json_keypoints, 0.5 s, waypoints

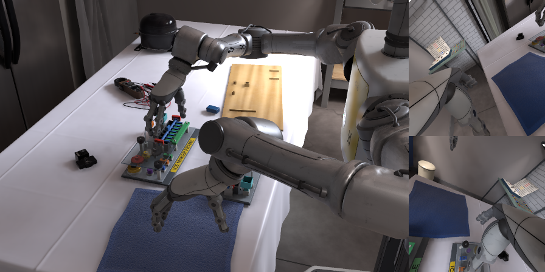R 596 -74 203, 0 -1 -100, 56 83 -1, 104, tips 9 -10 133, 26 113 135, 7 112 136, -11 43 71. L 453 359 256, 0 0 -100, -100 0 0, 104, tips 9 10 133, 25 -112 135, 6 -113 135, -11 -113 131. Base. Camera 327 1006 875, 13 -83 -54, -99 -15 -1
{"right": {"points": [596.4, -73.6, 322.8, 561.7, -125.7, 203.2, 630.7, -23.1, 202.4], "thumb": [8.7, -10.2, 132.9], "index": [25.5, 112.6, 134.8], "middle": [7.2, 112.2, 135.7], "ring": [-10.6, 43.3, 71.0]}, "left": {"points": [453.5, 359.2, 376.3, 391.6, 359.1, 256.4, 515.3, 358.9, 256.3], "thumb": [8.8, 9.9, 133.1], "index": [24.9, -112.5, 134.9], "middle": [6.5, -112.6, 135.3], "ring": [-11.4, -113.1, 131.3]}, "base": [0.0, 0.0, 0.000]}

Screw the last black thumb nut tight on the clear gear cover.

{"done": true}
